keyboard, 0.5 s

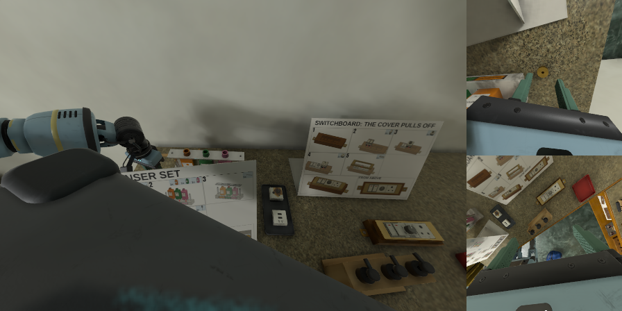R 479 85 103, 0 100 0, 91 0 -42, 110. L -306 518 346, 0 100 -1, -94 0 34, 46. Base. Head 25 50. Camera 583, 0 77 64, 100 0 0

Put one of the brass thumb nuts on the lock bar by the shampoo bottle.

L> f5
